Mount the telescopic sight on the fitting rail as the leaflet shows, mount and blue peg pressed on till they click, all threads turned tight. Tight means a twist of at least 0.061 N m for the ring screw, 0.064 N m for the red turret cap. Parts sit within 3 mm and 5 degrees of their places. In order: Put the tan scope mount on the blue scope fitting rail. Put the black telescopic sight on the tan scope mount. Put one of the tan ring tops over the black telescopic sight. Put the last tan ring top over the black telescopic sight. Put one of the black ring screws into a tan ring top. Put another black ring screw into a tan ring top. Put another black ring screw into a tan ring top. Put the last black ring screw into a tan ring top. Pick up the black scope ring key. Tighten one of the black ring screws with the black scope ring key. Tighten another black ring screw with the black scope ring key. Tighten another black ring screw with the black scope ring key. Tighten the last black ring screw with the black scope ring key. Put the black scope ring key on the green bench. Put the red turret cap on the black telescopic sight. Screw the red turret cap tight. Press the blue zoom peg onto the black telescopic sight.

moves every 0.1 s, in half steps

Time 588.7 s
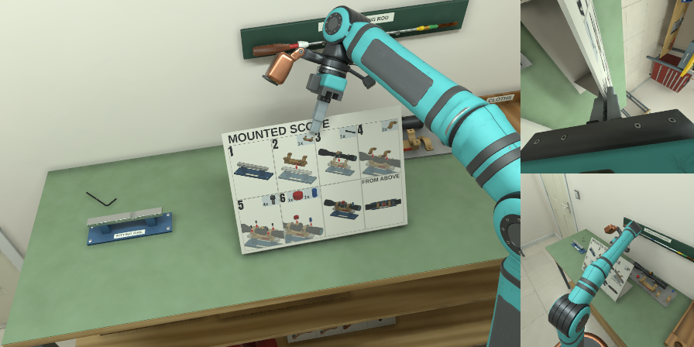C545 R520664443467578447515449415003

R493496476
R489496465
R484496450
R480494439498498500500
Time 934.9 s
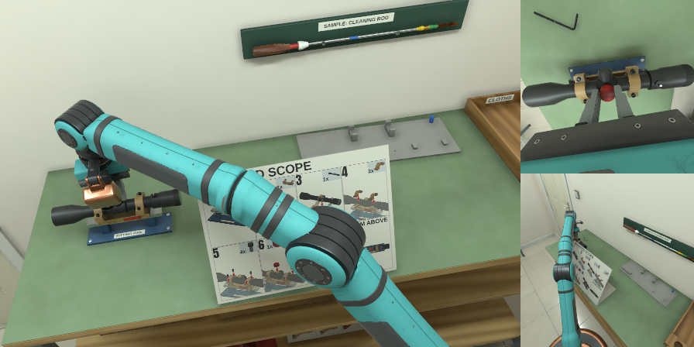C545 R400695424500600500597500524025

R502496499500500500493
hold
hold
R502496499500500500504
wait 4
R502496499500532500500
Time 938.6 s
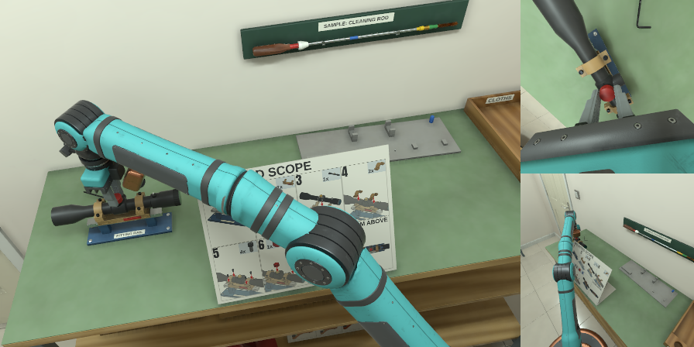C545 R399695424500600500514500599029

hold
hold
R504498497500494500500
R504498497500468500500
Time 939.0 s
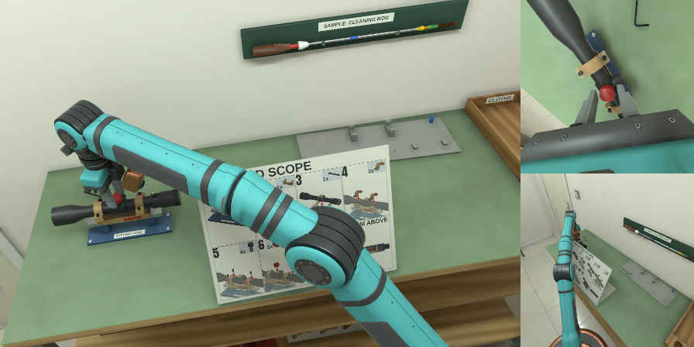C545 R399695424500600500516500599035

R504496497500434500500
R502496500500398500500
R502496500500374500500
R502498498500358500500
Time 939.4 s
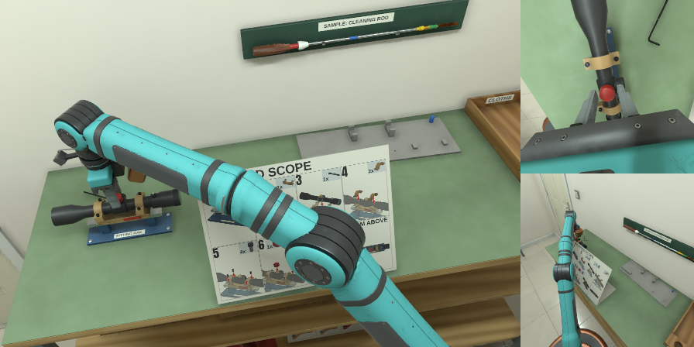C545 R399695424500600500471500596035

R503496497500352500500
R504496497500350500500
R503496497500350500500
R502496499500350500500
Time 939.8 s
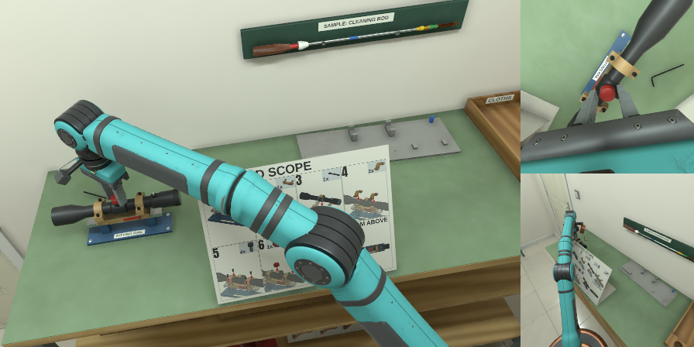C545 R399695424500600500411500545035

R502496499501348502500
R502496499501348502500
R504496498500348502500
R502496498500350500500
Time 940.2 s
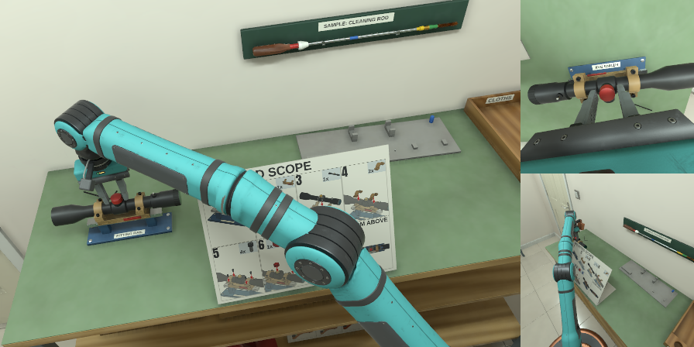C545 R399695424500600500407500464035

R503498499500350500500
R501498498500350500500
R503498497500350500500
R503496498500348500500
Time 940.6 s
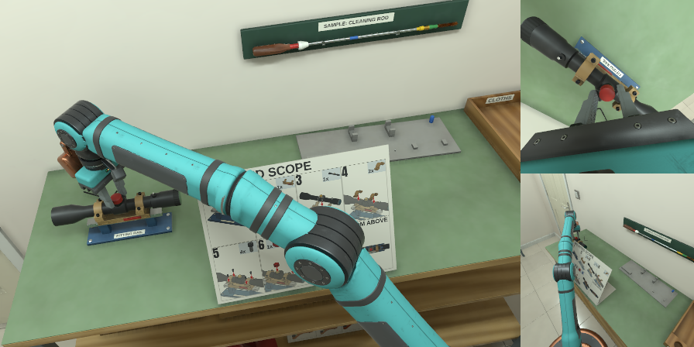C545 R399695424500600500453500412035

R504496498500348500500
R504496499498348500500
R502496498498350500500
R502496499500350500500
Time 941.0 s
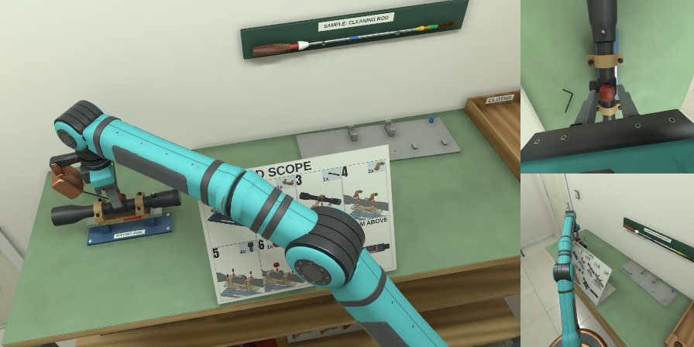C545 R400695424500600500543500410035

R501496498500350500500
R501496498500350500500
R502496499500352500500
R503498498500362500500
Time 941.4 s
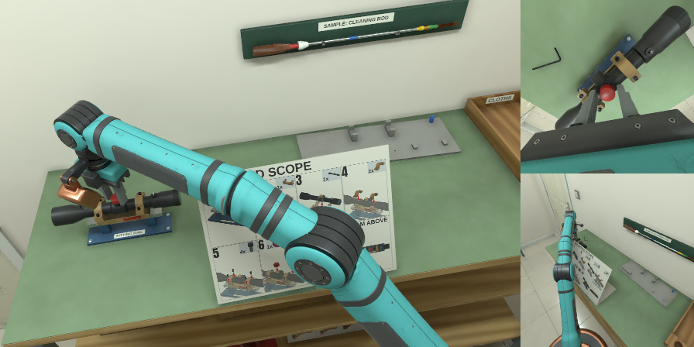C545 R399695424500600500595500470035

R504496499500380500500
R504496498500418500500
R502496498500456500493
hold
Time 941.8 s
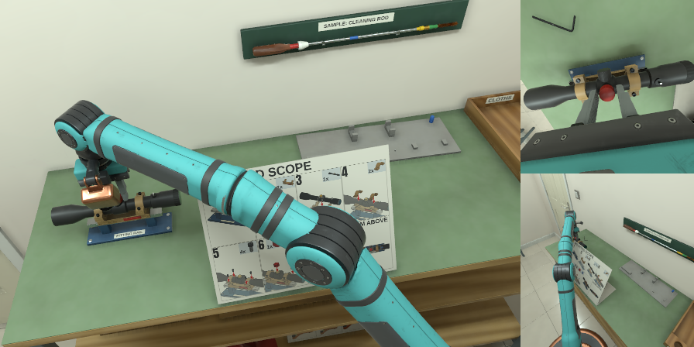C545 R399695424500600500598500522028

R502496498500494500493
hold
R502496499500500500493
hold
hold
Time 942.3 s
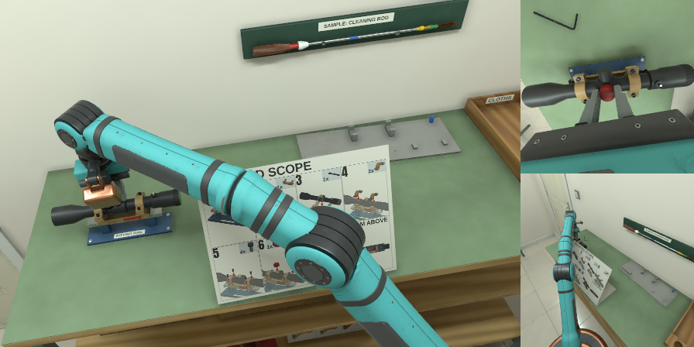C545 R399695424500600500597500524025

R502496499500534500500
R502496499500570500500
R502496498500608500500
R502496498500630500500
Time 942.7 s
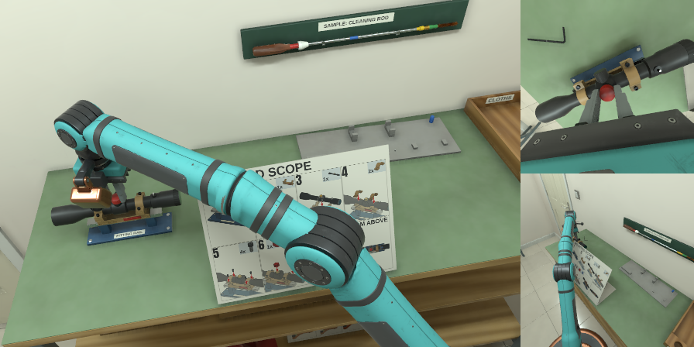C545 R399695424500600500599500487025

R502496498500642500500
R501496498500648500500
R504496498500650500500
R503496498501650502500
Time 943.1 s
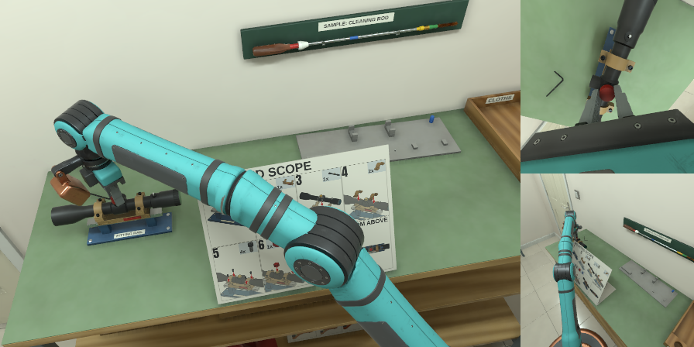C545 R399695424500600499559499419025

R503496497501650501500
R504496498502650501500
R503496499500650500500
R502496498500652500500
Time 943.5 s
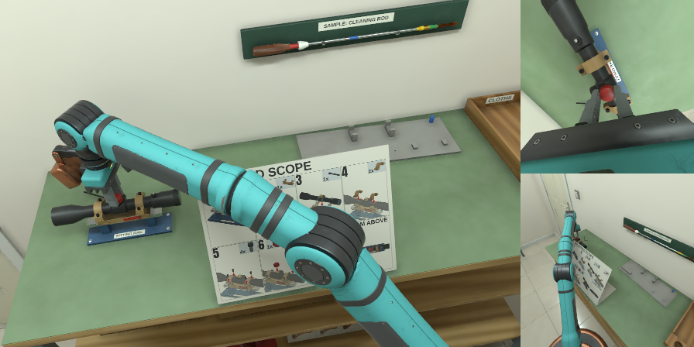C545 R399695424500600500492500400025

R502496498500652500500
R503496497500652500500
R504496498500650500500
R503496497500650500500
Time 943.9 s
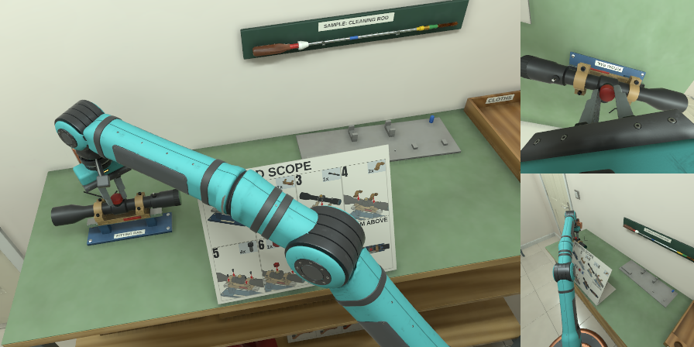C545 R399695424500600500415500447025

R502496497500650500500
R503496499500652500500
R502496499500652500500
R502496498500652500500
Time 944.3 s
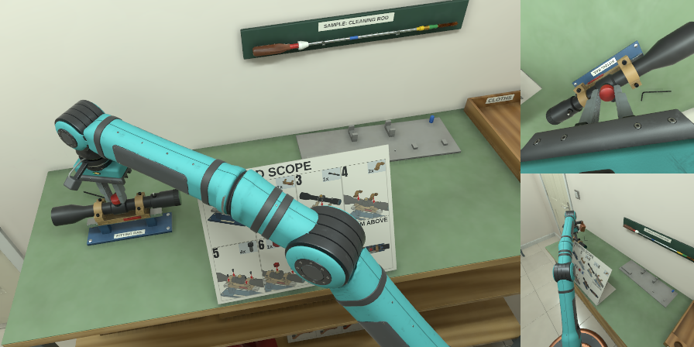C545 R399695424500600500404500527025

R502496498500648500500
R501496497500638500504
R502496499500618500500
R501498499500582500500
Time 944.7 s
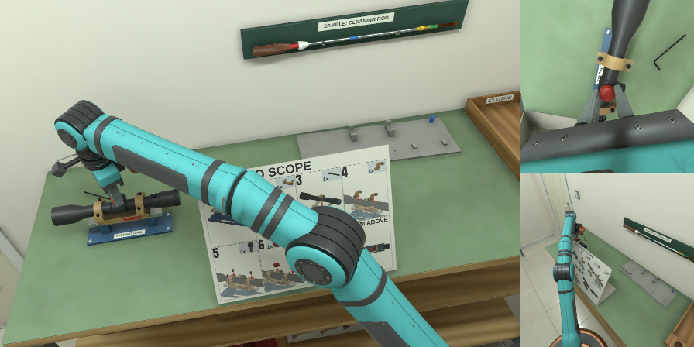C545 R399695424500600500445500584026

hold
hold
hold
hold
hold
